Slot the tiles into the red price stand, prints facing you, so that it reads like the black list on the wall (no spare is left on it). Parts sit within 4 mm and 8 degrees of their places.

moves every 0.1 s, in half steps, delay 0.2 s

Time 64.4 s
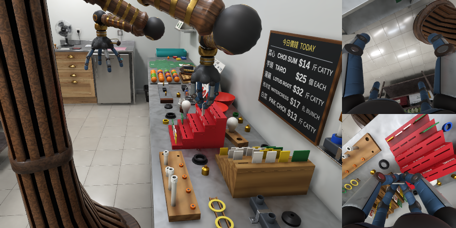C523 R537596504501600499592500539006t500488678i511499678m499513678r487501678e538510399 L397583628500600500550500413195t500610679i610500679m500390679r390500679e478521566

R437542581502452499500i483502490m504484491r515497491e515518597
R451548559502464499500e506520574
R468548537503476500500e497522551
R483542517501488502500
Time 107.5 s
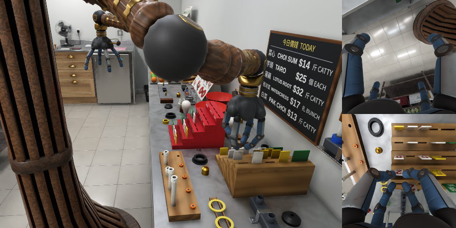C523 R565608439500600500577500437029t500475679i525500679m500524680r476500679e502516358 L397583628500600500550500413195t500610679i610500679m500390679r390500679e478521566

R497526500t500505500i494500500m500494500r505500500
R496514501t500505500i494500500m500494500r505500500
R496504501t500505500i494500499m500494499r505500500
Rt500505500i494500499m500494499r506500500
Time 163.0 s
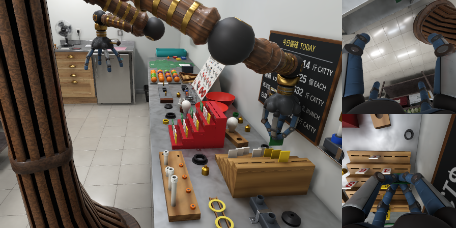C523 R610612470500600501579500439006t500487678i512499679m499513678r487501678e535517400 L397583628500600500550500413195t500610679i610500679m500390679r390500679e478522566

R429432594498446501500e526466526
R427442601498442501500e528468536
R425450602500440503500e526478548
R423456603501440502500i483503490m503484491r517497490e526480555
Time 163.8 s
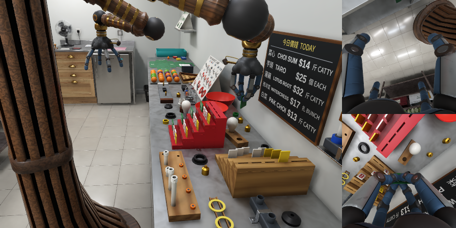C523 R579586512501600500598499521006t500487678i512499679m499513678r487501678e546502414 L397583628500600500550500413195t500610679i610500679m500390679r390500679e478521566

R420484605501440502500e517488591
R424492600501442502500e513492591
R437500584500450500500e507498583
R452510563500462500500e501504568
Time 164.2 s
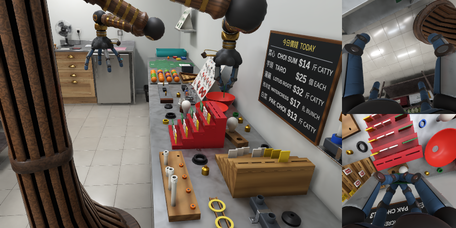C523 R564583533500600500581500558006t500487678i512499679m499513678r487501678e549499427 L397583628500600500550500413195t500610679i610500679m500390679r390500679e478521566

R470520538501476502500
R484524516503488500500
R493514505
hold
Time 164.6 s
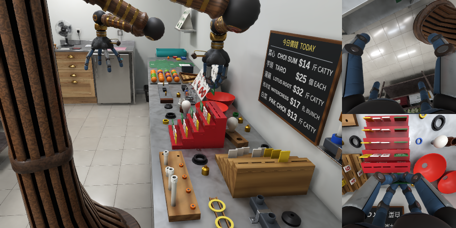C523 R556586545500600500564500577006t500487678i512499679m499513678r487501678e550499441 L397583628500600500550500413195t500610679i610500679m500390679r390500679e478521566

hold
Ri483504490m504484491r517496490
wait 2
R498500497
R498500494
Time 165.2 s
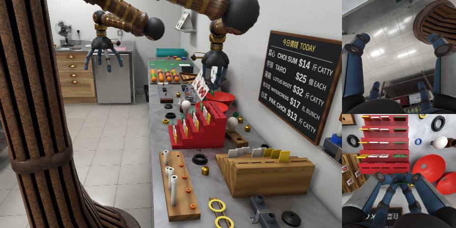C523 R555587545500600501563499577006t500487678i512499679m499512678r487500678e549501442 L397583628500600500550500413195t500610679i610500679m500390679r390500679e478522566

hold
hold
hold
R497516500498500504500
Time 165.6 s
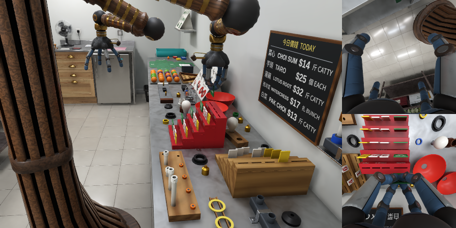C523 R555588545500600501563499577006t500487678i512499679m499512678r487500678e549501441 L397583628500600500550500413195t500610679i610500679m500390679r390500679e478522566

R500534500499500508500
R502542499499500506500m505484490r517495490
R502538499e495514513
R497530500
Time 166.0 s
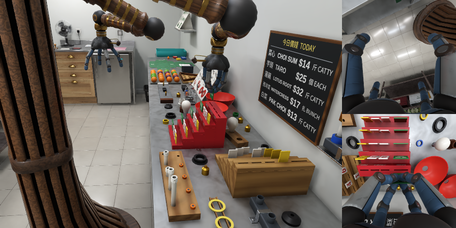C523 R556594545496600500563503577006t500487678i512499679m499512678r487500678e548505442 L397583628500600500550500413195t500610679i610500679m500390679r390500679e478522566

R497520500
R496516498
R498516497
R499518498
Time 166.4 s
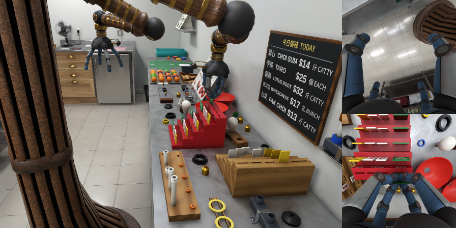C523 R555599545496600500563503577006t500487678i512499679m499512678r487500678e548506443 L397583628500600500550500413195t500610679i610500679m500390679r390500679e478521566

R499518498
R499510498
hold
R496498498i483505489r516494489
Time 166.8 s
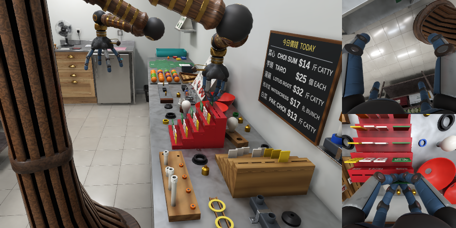C523 R556603545496600500563503577006t500487678i512499679m499512678r487500678e547509444 L397583628500600500550500413195t500610679i610500679m500390679r390500679e478522566

hold
hold
R499498498
Rt500505497i491503495m503492495r509497495
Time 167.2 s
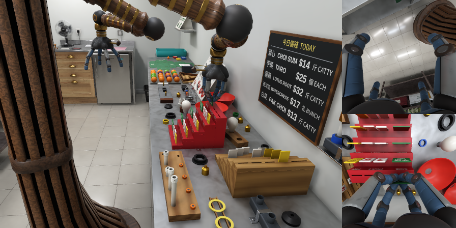C523 R555603545496600500563502577005t500487678i512499679m499512678r487500678e547509444 L397583628500600500550500413195t500610679i610500679m500390679r390500679e478522566

R499500498t500499500i500500501m500499500r500500501
Ri501500500m500501500r499500500
Rt500499500i501500500m500501500r499500500
Rt500498499i502501499m501502499r498499499
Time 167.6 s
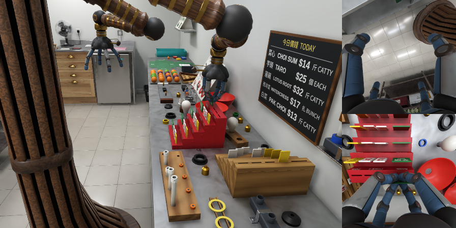C523 R556604545496600500563502577008t500486678i513499679m499513679r486501679e547509444 L397583628500600500550500413195t500610679i610500679m500390679r390500679e478521566

Rt500497499i503501499m501503499r497499499
R497488500t500490500i511501500m501510500r490499500
R497476500t500487501i516501500m501515500r487499500
R499462496500502500500t500491501i512501501m501511501r490500501
R501452492500506500500e508478494
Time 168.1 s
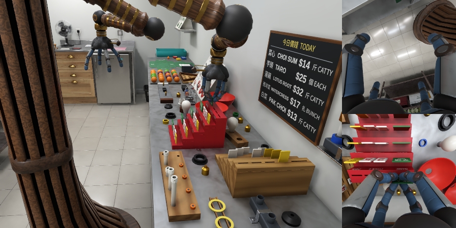C523 R555603545496600500563503577016t500481678i517499678m499517678r482500678e547509444 L397583628500600500550500413195t500610679i610500679m500390679r390500679e478522566

R509458471500518500500i501500500e507480475
R525474441500540500500e501494446
R535494411500558500500e492510420
R543512391499570498500e483522407
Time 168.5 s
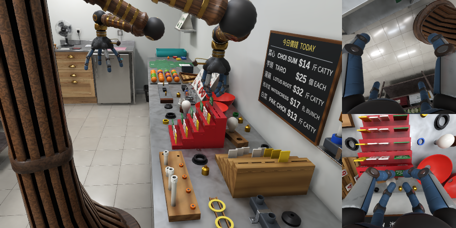C523 R557594542497600500568502573036t500472679i528500679m500528679r473500679e548504440 L397583628500600500550500413195t500610679i610500679m500390679r390500679e478521566

R549526385499576498500e476530407
R548532388499578498500e471530413
R545538390497576500500e465534422
R544544393497574500500e462536432
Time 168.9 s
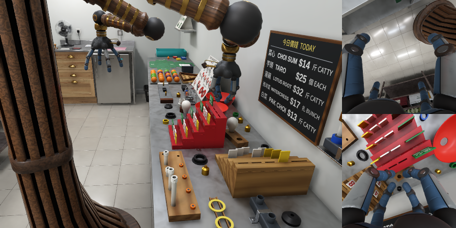C523 R567596520498600501595501530036t500472679i527500678m500528679r473500679e545508419 L397583628500600500550500413195t500610679i610500679m500390679r390500679e478522566

R544552396497572500500e460538440
R542556397496568498500e460540450
R536562409498560497500e462540463
R530564428499550498500e468536479
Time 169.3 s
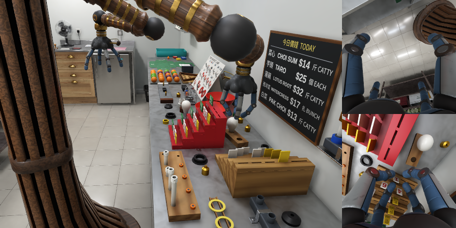C523 R577606496498600501596502473036t500472679i527500678m500528679r473500679e536516402 L397583628500600500550500413195t500610679i610500679m500390679r390500679e478521566

R520558449499536498500
R510546473499520498500
R501530492
hold
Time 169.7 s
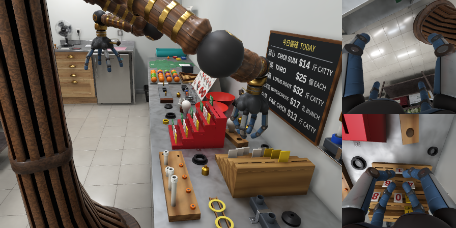C523 R585620479499600501579501439036t500472679i527500678m500528679r473500679e528524395 L397582628500600500550500413195t500610679i610500679m500390679r390500679e478521566

R496500501499500498500
hold
hold
hold
